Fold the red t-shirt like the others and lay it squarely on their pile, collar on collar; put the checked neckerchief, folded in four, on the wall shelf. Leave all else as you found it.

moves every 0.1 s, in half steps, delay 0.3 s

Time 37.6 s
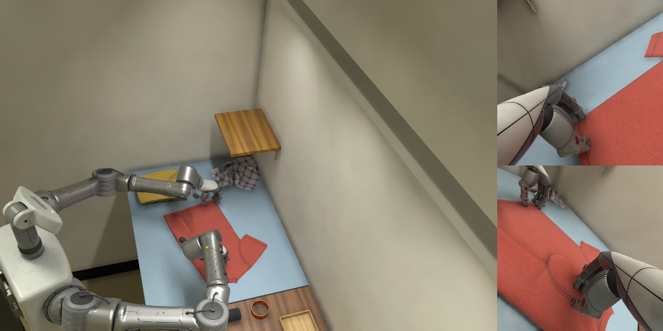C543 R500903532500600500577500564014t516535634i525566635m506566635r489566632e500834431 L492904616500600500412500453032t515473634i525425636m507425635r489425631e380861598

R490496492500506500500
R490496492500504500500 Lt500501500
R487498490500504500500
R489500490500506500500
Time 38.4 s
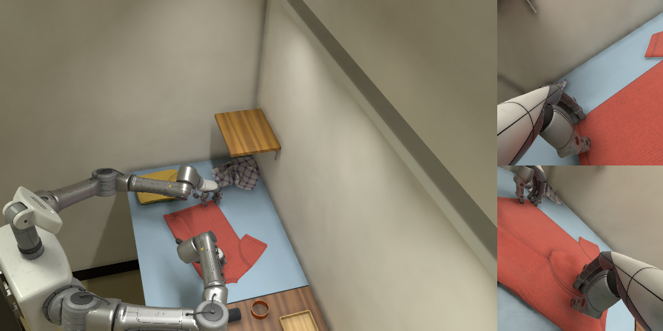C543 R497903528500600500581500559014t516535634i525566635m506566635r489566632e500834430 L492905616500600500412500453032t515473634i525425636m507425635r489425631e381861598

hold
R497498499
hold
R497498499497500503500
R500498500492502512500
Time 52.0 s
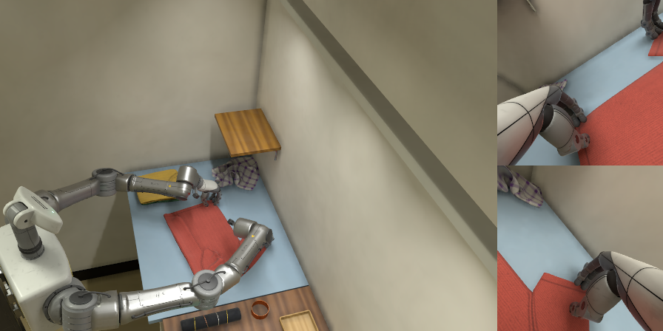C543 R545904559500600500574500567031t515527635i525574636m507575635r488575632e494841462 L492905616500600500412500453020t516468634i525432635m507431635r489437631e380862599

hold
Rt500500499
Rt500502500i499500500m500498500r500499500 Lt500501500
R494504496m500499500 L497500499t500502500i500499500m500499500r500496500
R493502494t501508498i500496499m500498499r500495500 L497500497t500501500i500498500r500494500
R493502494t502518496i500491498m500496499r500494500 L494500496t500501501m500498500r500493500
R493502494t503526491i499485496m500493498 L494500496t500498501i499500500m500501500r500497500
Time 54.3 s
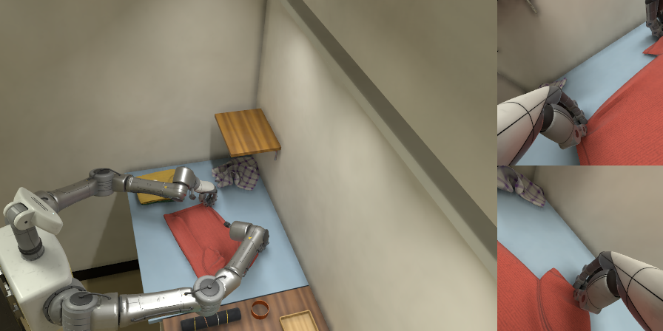C543 R542905556500600500574500567000t519550630i525562635m506560633r489559632e496841457 L488905614500600501412500453000t518452631i524439635m507441633r489443631e377864600

Rt502521489 Lt502478489
Rt502521489r500499500 Lt502478489i495517493m500507497r500501500
Rt502522489 Lt502478489
Rt502522489i495483493 Lt502478489
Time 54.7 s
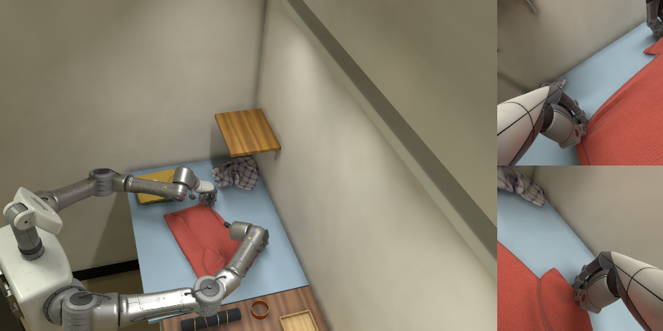C543 R542905556500600500574500567000t519550630i527561635m506560634r489558632e496841457 L488905614500600500412500453000t519451631i527440635m506442633r489444631e377864600

Rt502522489 Lt502478489i495518492m500508497r500501500
Rt502522489m499492497 Lt502478489
Rt502522489i497481492r500499500 Lt502478489r500501500
Rt502522489 Lt502477488i493518492m499509496r500501500
Rt502522489 Lt502477488
R497496499499500498500t502522489 L497498499t502477488
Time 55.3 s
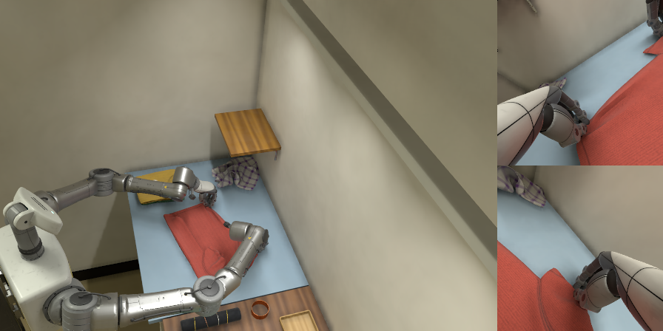C543 R541904556500600500574500567000t519550631i524562635m506560634r489557632e496841457 L488905614500600500412500453000t519450631i528441635m507442634r489446632e377864600

R497486497t502523488 L497494499499500498500t502477488i496521491r500501500
R495476498501502497500t502523488m500492496r500499500 L497492497501500497500t502477488
R492468497503502497500t502523488 L496488500503500497500t502477488i499524490
R491466495503502497500t502523488i496480491 L493486499t502478488
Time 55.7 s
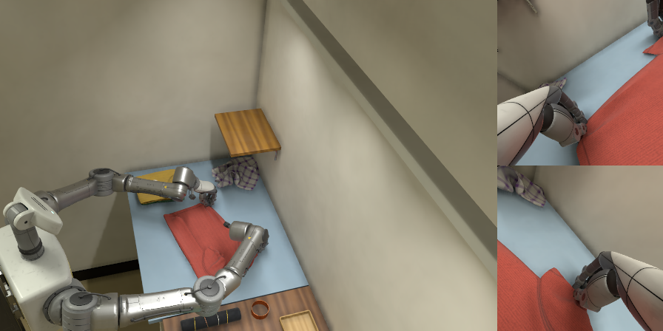C543 R541904556500600500574500567000t519551631i525561635m506559634r489556632e496841456 L488904614500600500412500453000t519450631i523437637m506444634r489446632e377863600

R486466493503502497500t502523488 L494486496503500497500t502479489
R483466492504502494500t502523488 L492488497502500495500t502480489
R482466488504504494500t502523488 L491488495502500495500t502480489
R477464488504504494500t502522488 L491486495504500494500t502480489
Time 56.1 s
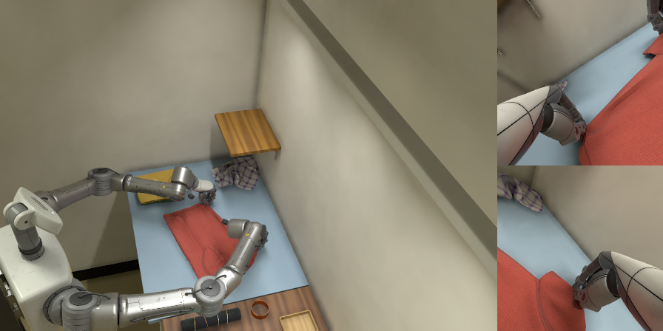C543 R540898556503600502575497566000t519551631i525562635m506559634r489555632e497838454 L488902614502600501412503453000t519447630i519439636m505446633r489447632e375864601

R474464485504504494500t502522488 L490484493504500494500t502480489
R468466483506504493500t502522488 L489486494503500492500t502480489
R466468482506504493500t502523488 L486488493503500492500t502480489
R462470480505504491500t502523488 L483490492503500492500t502480489
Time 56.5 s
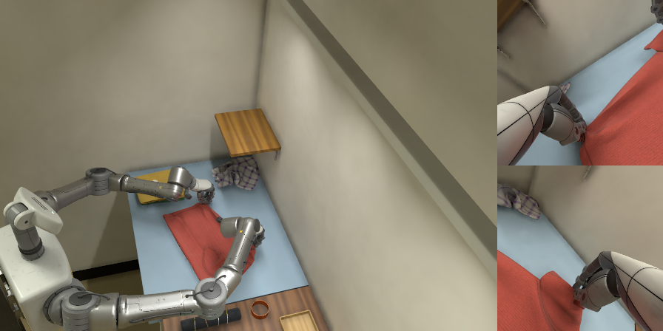C543 R537891554508600505577491564000t519551631i524562635m506559634r489555632e499833449 L487900613507600504412508453000t519447630i519439636m505446633r489447632e373865602

R458472479505504491500t502522488 L485488491505500491500t502480489
R455476478507504490500t502522488 L483490492505500491500t502480489
R454478477507506490500t502522488 L483492492505500491500t502480489e480506505
R450482476507506490500t502523488 L483492490505500491500t502480489
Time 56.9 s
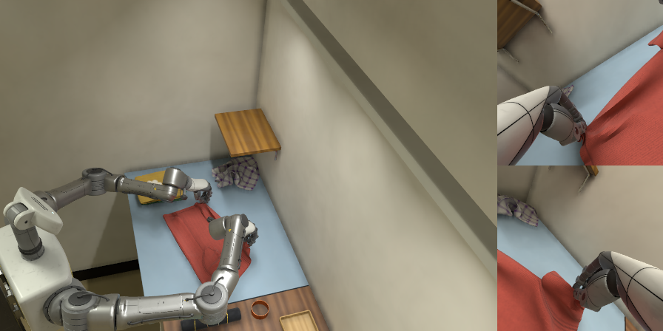C543 R528884549515598510578482560000t519551631i524562635m506559634r489555632e500827441 L484897612513599507413515453000t519447630i519439636m505446633r489447632e367867604

R449486475507506490500t502522488 L481494491505500491500t502480489
R448494473507506490500t502522488 L481496491505500491500t502480489
R449498475507506490500t502522488 L483498490504500489500t502480489
R449502475505506491500t502522488 L482498488506500489500t502480489
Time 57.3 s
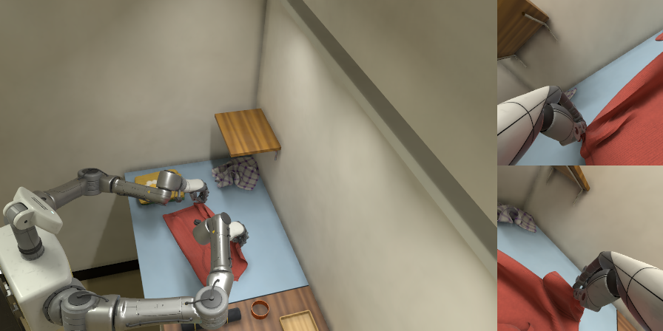C543 R519880544523596515579472555000t519551631i524562635m506559634r489555632e500825436 L481896610520597511414523454000t519447630i519439636m505446633r489447632e362869605

R450506476505506491500t502522488 L482500488507500490500t502480489
R453510477506506489500t502522488 L483502490505500491500t502480489
R454516477506504489500t502522488 L483504492505500491500t502480489
R460520479505504491500t502522488e501530506 L485504491505500491500t502480489e489514496
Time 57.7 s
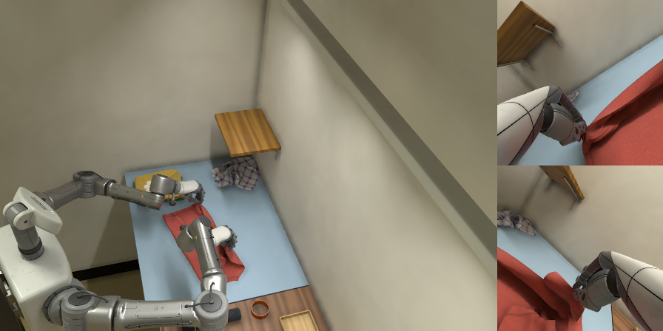C543 R509880539530593519579464550000t519551631i524562635m506559634r489555632e501826434 L477895608527595515416531455000t519447630i519439636m505446633r489447632e356874604

R462522480505506491500t502522488 L486506493503500492500t502480489e483516497
R466524482505506491500t502522488 L488506492503500492500t502480489
R469526485506504493500t502522488 L489508494504500494500t502480489
R472528486504504494500t502522488 L490508493504500494500t502480489
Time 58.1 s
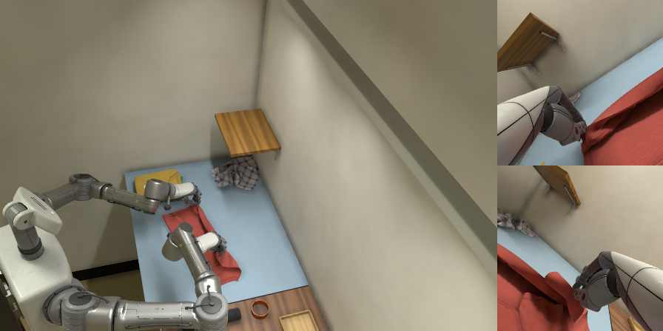C543 R500884535538590522577456546000t519551631i524562635m506559634r489555632e500831435 L475897607533593518419538456000t519447630i519439636m505446633r489447632e352877604

R475530487504504494500t502522488e500500524 L491508495504500494500t502480489
R479530492504504494500t502522488e499460547 L492508497504500494500t502480489
R484528494502502495500t502522488e497438561 L492510497502500495500t502480489
R488526492500502496500t502522488e491440559 L494508496t502480489
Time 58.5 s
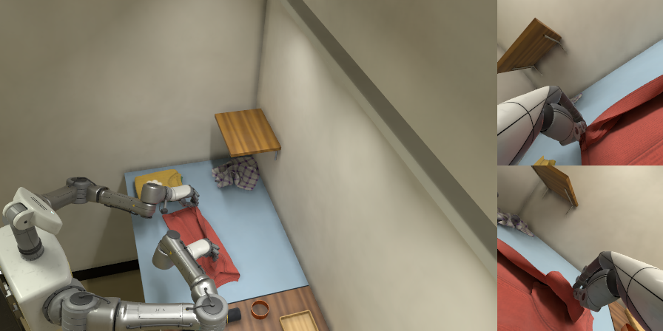C543 R495890532542587524577451542000t519551631i524562635m506559634r489555632e500836436 L473898606537591520420542457000t519447630i519439636m505446633r489447632e349880602

R490526493501504497500t502522488e488454560 L497506497503500497500t502480489
R494524496501504497500t502522488e486466557 L497508497t502480489
R497522497501502497500t502522488e485474550 L497508497501500497500t502480489
R497514497t502522488e491482533 L499504498t502480489
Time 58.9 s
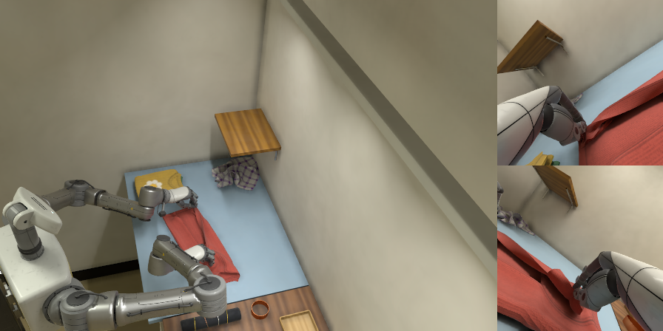C543 R493896531546585526575447540000t519551631i524562635m506559634r489555632e499826447 L472900606540589521422545457000t519447630i519439636m505446633r489447632e347883601

R498506496t502522488 L499500498t502480489
Rt502522488 Lt502480489
Rt502522488 Lt502480489
Rt502522488 Lt502480489
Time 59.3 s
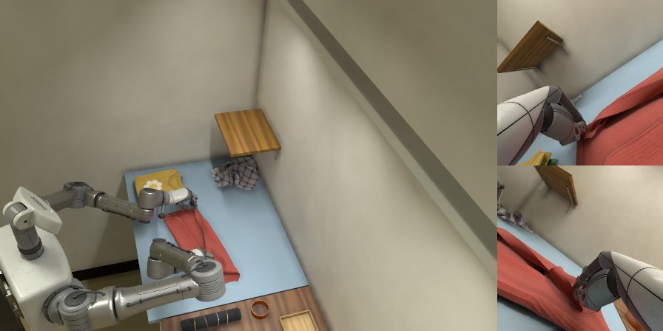C543 R492900531548584526575446538000t519551631i524562635m506559634r489555632e496819457 L472902606541588522422547458000t519447630i519439636m505446633r489447632e346885600

Rt502522488 Lt502480489
Rt502522488 Lt502480489
Rt502522488 Lt502480489
Rt502522488 Lt502480489
R499498498t502522488 Lt502480489
Rt502522488 Lt502480489
Rt502522488 Lt502480489
Rt502522488 Lt502480489
Rt502522488 Lt502480489
Rt502522488 Lt502480489
Rt502522488 Lt502480489
Rt502522488 Lt502480489
Rt502522488 Lt502480489
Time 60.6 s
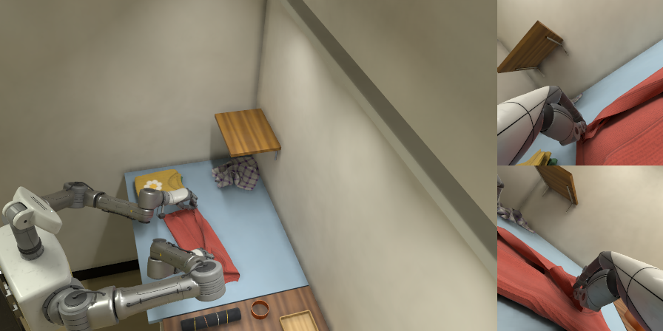C543 R492900530547584526575446538000t519551631i524562635m506559634r489555632e496819457 L472902605541588522422547458000t519447630i519439636m505446633r489447632e346885600

Rt502522488 Lt502480489
R499498498t502520490i497481492m500493497 Lt501482491i502521491m501505498
R499496498t500510496i499487496m500496499r500503500 L499496498t500493497i503515494m501501500r500496500
R498494496t498494502i500498499m501502501r500508500 Lt498508503i505504498m501494502r500492500
R498494496t498487503i501502500m501505501 L497494499t497515504i504498499m501491502
Rt498487503i500501500 Lt497516504i502500499r500494500
R497496499t498487502i500505500m500506500r500505500 Lt496520504i501496500m501489502r500493500
R497496497t499496501i500502500m500502500r500503500 L498496496t499507501i501498500m500497500r500496500
R497496497t499496500i500505500m500504500r500505500 Lt499504500i500495500m500496500r500494500
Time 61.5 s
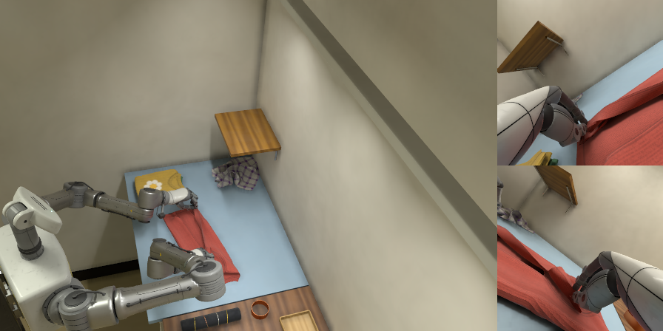C543 R492900530547584526575446538003t517543633i525562635m507562635r489562632e496819457 L472901605541589522422547458000t518455633i524438635m506440635r489440631e346885600

R497496497t500500499i500502500m500501500r500502500 L497496497t500499500i500498500m500499500r500497500
R497496497499500503500t499497500i500504500m500504500r500504500 L497496497499500503500t500502500i500495500m500496500r500495500
R495496498496500506500 L494496496496500506500
R493496499494500511500 L493496494495502509500m500498500
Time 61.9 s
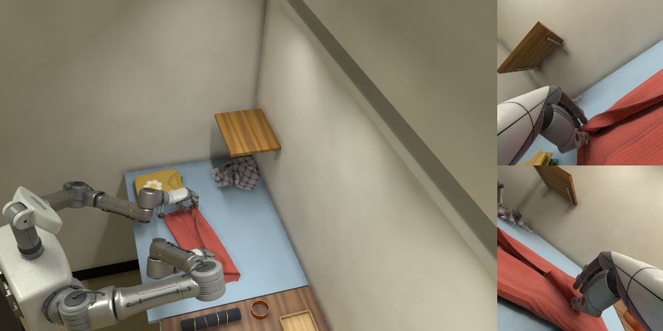C543 R492899530547584526575446538016t516534634i525567636m507567635r489567632e496819457 L472901605541588522422547458017t516466634i525434635m507433635r489433631e345885600

R490496498493500514500t500498500i500501500r500501500 L490496493494500511500t500502500
R488498497493500514500i500501500m500501500r500501500 L488496492493500514500t500501500
R485498496493500514500 L485496491493500514500
R483496497491500515500 L485494491495500513500
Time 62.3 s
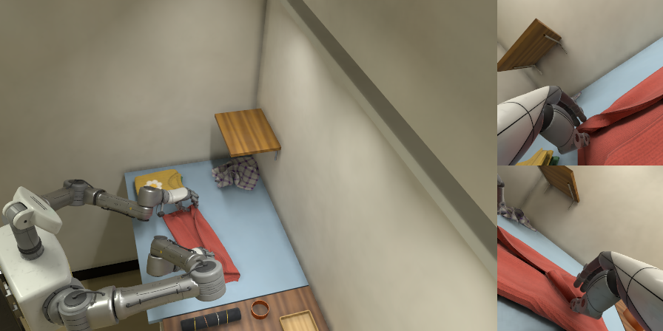C543 R491899530542588523578452540021t515532635i525569636m507570635r488570632e497817456 L470901605537591520420542457022t515468635i525430635m507430635r489430631e346883601

R482496495491500515500 L483496490495500513500i500499500m500499500r500499500
R480496496493500514500 L483496490492500512500
R480496496493500514500 L484496489492500512500
R482496495491500515500 L485496491493500514500
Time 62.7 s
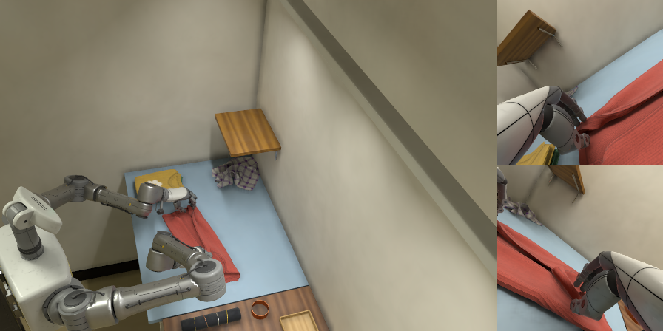C543 R487899529533593518583463542023t515531635i525570636m507570635r488571632e497815454 L467901603528595515416531455022t515469635i525430635m507430635r489430631e347879604

R484496494491500515500t500499500i500501500m500501500r500501500 L485494491493500514500t500501500
R485492496492500517500 L487490490493500514500
R487486495492500517500 L488484492493500514500
R486482493491500515500 L488480492492500512500
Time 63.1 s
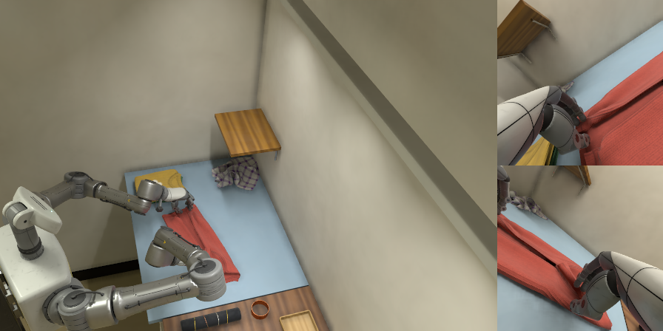C543 R482899528522597511586475544023t515531635i525570636m507571635r488571632e497812453 L463900601517598509414520453024t515469635i525429635m507429635r489429631e348874606

R484478494491500515500r500501500 L488476492494500511500t500501500i500499500m500499500r500499500
R484476494494500516500 L485474491495500513500
R489480494495500513500 L488476492494500511500
R494490496
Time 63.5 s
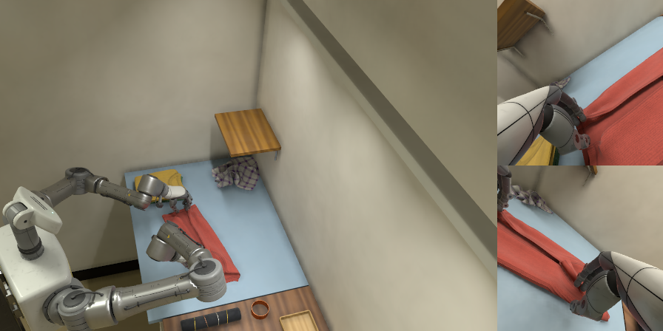C543 R479895527511599505588488545025t515530635i525571636m507571635r488572632e496808450 L460897599508600504412509453025t515470635i525429635m507429635r489428631e350870608

hold
hold
hold
R498494501 L503494501501508502500
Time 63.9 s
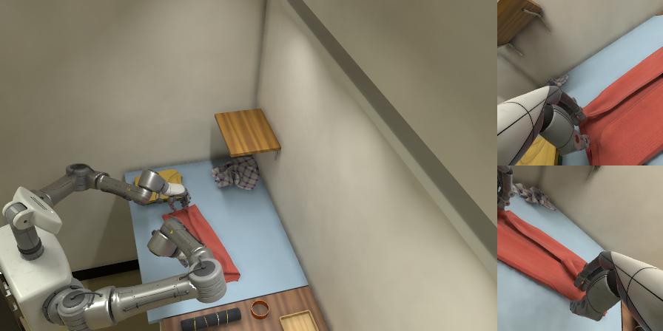C543 R477893526505600503589494545025t515530635i525571636m507571635r488573632e496806448 L459894598503600502412504452026t515470635i525428635m507428635r489428631e351867609

R496492506499498503500 L506490504501516502500
R496492511 L509490505500518500500
R496492511498498501500 L509490505500520500500t500501500i500499500m500499500r500499500e501482508
R495490513498498501500 L511490506500524500500e502478510
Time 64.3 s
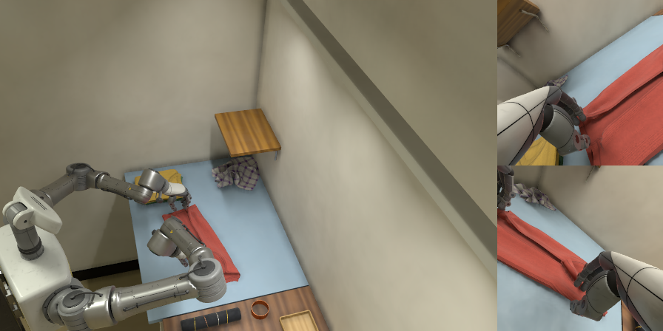C543 R477892527504600502589495546025t515530635i525571636m507571635r488573632e496806449 L459893599503600502410503458026t515471635i525428635m507428635r489428631e351865609

R491488515499498503500 L511490506500526500500
R490488517 L511488506500526500500
R490490522501498502500 L511488506498528501500t500501500i500499500m500499500r500499500
R489492525499496503500 L513490505498530501500
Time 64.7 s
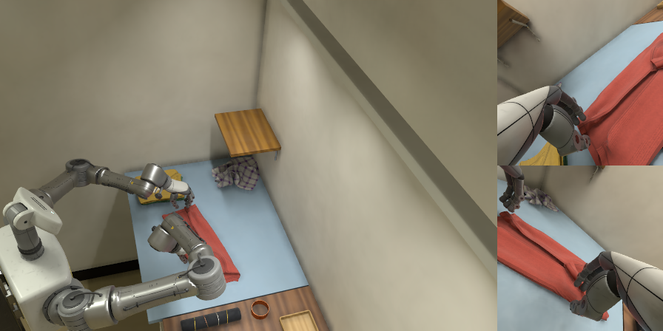C543 R476891530503600501588497547025t515530635i525571636m507571635r488573632e496806450 L462892600502600501404503471028t515471635i525427635m507427635r489427632e351862611

R488492527499496503500 L514492507500530500500
R489492529499496503500 L514492507500532500500t500501500i500499500m500499500r500499500
R485494531 L513492505501534502500
R481498537500498500500 L512494503501534502500t500501500i500499500m500499500r500499500
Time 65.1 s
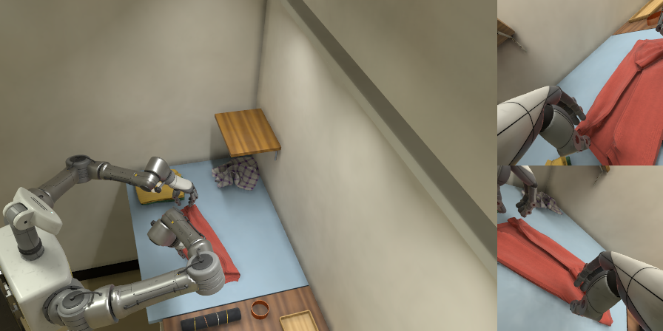C543 R474889536501600500587499549025t515530635i525571636m507571635r488573632e494805455 L465890602501600500400501495029t515472634i525427635m507426635r489426632e353857612

R478498545500498500500t500499500i500501500m500501500 L512494503498532501500
R474498553 L513496505498530501500t500501500i500499500m500499500r500499500
R469500562501498502500e476506563 L513498505500528500500
R464500571 L513502505500528500500t500501500
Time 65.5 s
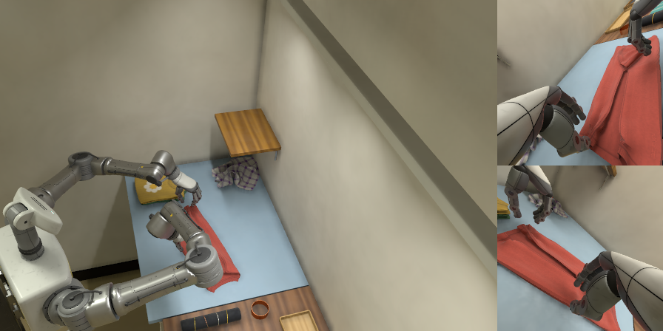C543 R471889542500600500586500550025t515530635i525571636m507571635r488573632e493806460 L467890603500600500401500517031t515473634i525426635m507425635r489425632e355854612

R460500577502498499500t500499500i500501500r500501500 L513500505500526500500t500501500i500499500m500499500r500499500
R456500579 L512502503500526500500
R456500579502496499500m500501500 L512502503502528499500t500501500
R458502578 L512502501502528499500
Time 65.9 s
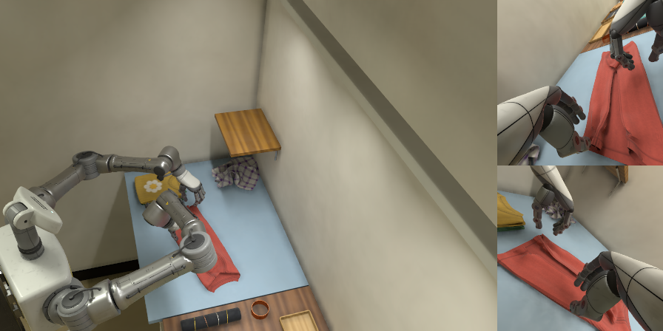C543 R464889557499600499586501551027t515529635i525572636m507572635r488573632e488807474 L471890605500600500407500538032t515473634i525425635m507425635r489424632e361851611

R461502574 L509502500500526500500t500501500i500499500m500499500r500499500
R464502567502498499500 L508504499500526500500
R468502560 L504504498500524500500
R474502549504498500500 L501504497501514502500
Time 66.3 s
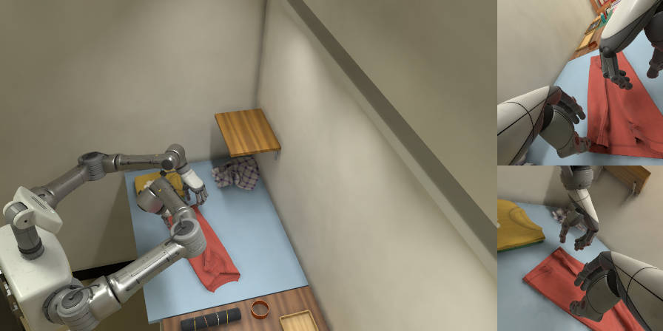C543 R454890576500600499585501553028t515528635i525573636m507573635r488573632e476810493 L473891606500600500418501558034t514474634i525424635m507424635r489423632e369850609

R480502538t500499500i500501500r500501500 L499504498
R487502525502498499500 L500506496
R492504517 L498506496
R494508511 L498508496
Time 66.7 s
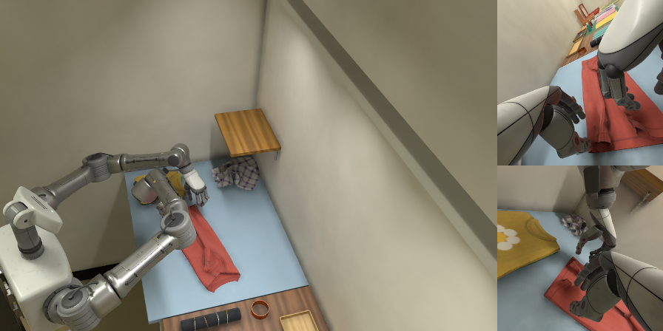C543 R448891588500600499584501554028t515528635i525573636m507573635r488574632e468813501 L474893606500600500426500567035t514475634i525423635m507423636r489422632e372850607

R494510507 L498508496
R496512506 L498508496
R497514503 L499506498
R499514503 L499506498
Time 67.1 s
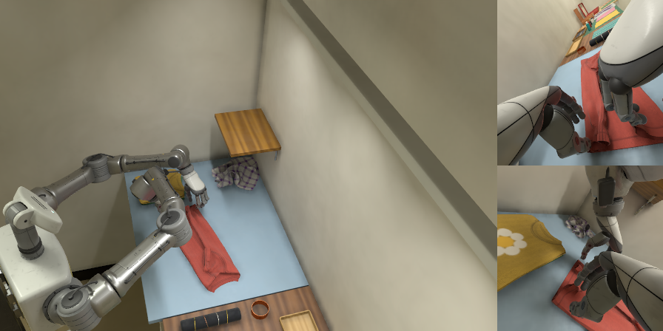C543 R447892591500600499584500555029t515528635i525574636m507573635r488574632e465815503 L474894606500600500425500567035t514475634i525423635m507423636r489422632e372850607

R498512501 L499506498
R497512499 L498506496
R499510498 L498504496
hold
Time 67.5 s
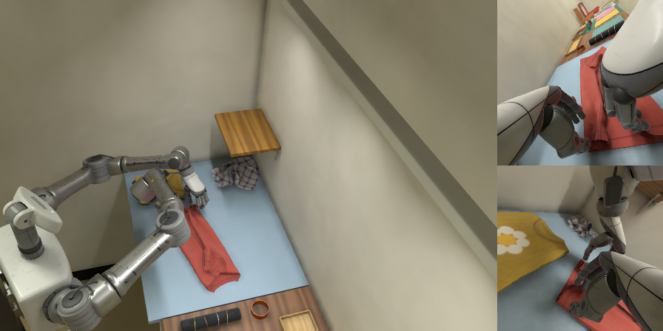C543 R446896592500600499584500555029t515528635i525574636m507573635r488574632e464817505 L474897606500600500425500567035t514475634i525423635m507423636r489422632e372852607

hold
R498498496
hold
hold
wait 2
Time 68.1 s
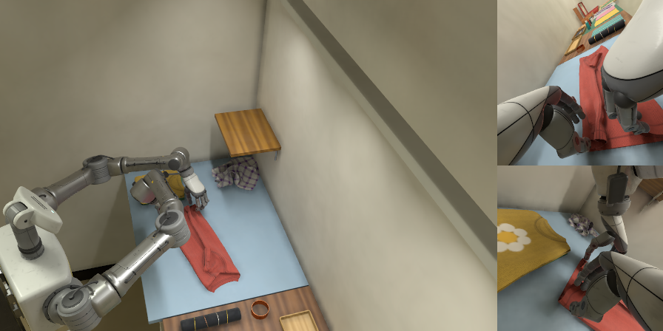C543 R446898593500600500584500555029t515528635i525574636m507573635r488574632e464818505 L474897606500600500425500567035t514475634i525423635m507423636r489422632e372852606

R500498496
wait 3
R499504498 L499504498
R501510497 L499510498
R501514497 L498514496
R501516497 L497516497
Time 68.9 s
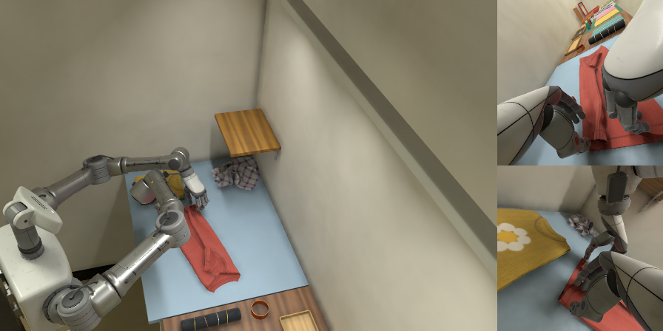C543 R446898592500600500584500555029t515528635i525574636m507573635r488574632e464818505 L474897606500600500425500567035t514475634i525423635m507423636r489422632e372852606

R499516498 L497518497
R499516498 L497518497
R499516498 L498514496
R500512496 L498510496
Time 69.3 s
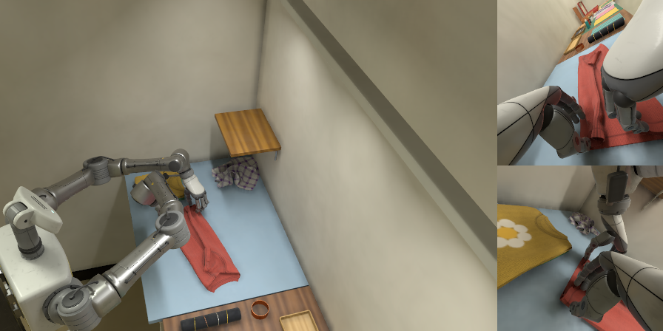C543 R446901592500600500584500555029t515528635i525574636m507573635r488574632e464820506 L474901606500600500425500567035t514475634i525423635m507423636r489422632e372854606

R500506496 L498506496
hold
Rm500501501 Lt500501500
Rm500502501 L499502498
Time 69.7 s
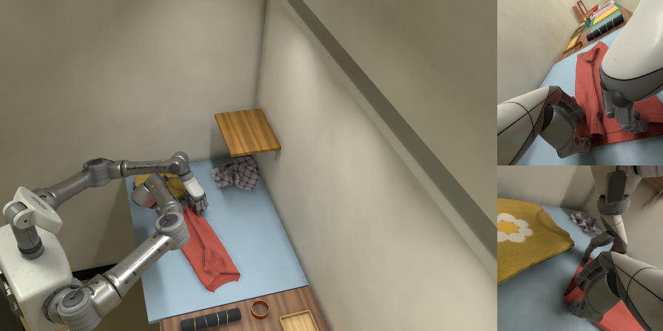C543 R446904592500600500584500555029t515528635i525574636m507573635r488574632e463822506 L473904606500600500425500567035t514475634i525423635m507423635r489422632e372856606

Rt500502500i500498500m500500501r500498500 Lt500499500i500502500m500502500r500502500
Rt501506499i500497499m500499500r500494500 L500502496t500496500m500501500r500505500
R502502499t501511498i499495499m500498500r500494500 L502502495t501489498i499505499m500503499r500506500
Rt501516496i499491498m500496499r500495500 L504502494t502479494i499511497m500506498r500505500
R502502499t502520493i499489497m500495498 L504502494t503471490i499516496m499509497r500503500
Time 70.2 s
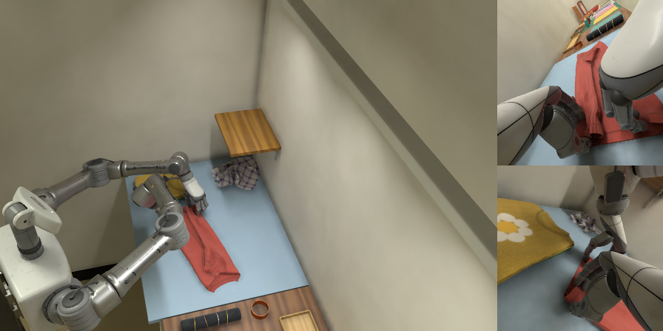C543 R446904593500600500584500555026t515529634i525572635m507572635r488572632e463822506 L473904606500600500425500567034t514474634i525424635m507424635r489425632e372856606

Rt502521492i499487496m500493498r500498500 L502500495t502474490i499515496m499509498r500502500
R502500499t501516493i499490497m499494499r500498500 L502498495t501484493i499511497m500507498r500503500
Rt500513494i499490497m499495499r500498500 L504498494t500487495i499511497m500506499r500504500
R502500499t501516493i499488496m500496499r500497500 L503498492t500486494i499513496m500506499r500504500
